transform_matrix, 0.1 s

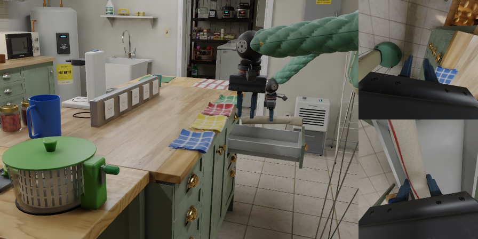R 518 -575 789, -11 0 -99, -3 100 1, 42. L 509 573 1110, 0 0 -100, 100 0 0, 28. Base. Camera 348 1647 1400, 32 -90 -28, -94 -34 2
right matrix: -0.994 -0.026 -0.107 0.518 -0.026 1.000 0.004 -0.575 0.107 0.007 -0.994 0.789; gripper: 0.042
left matrix: -0.003 1.000 -0.003 0.509 1.000 0.003 0.000 0.573 0.000 -0.003 -1.000 1.110; gripper: 0.028
base: 0.000 0.000 0.000

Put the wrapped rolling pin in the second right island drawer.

right matrix: -0.992 -0.026 -0.126 0.525 -0.026 1.000 0.004 -0.575 0.125 0.008 -0.992 0.771; gripper: 0.036
left matrix: -0.003 1.000 -0.003 0.509 1.000 0.003 -0.001 0.573 -0.001 -0.003 -1.000 1.110
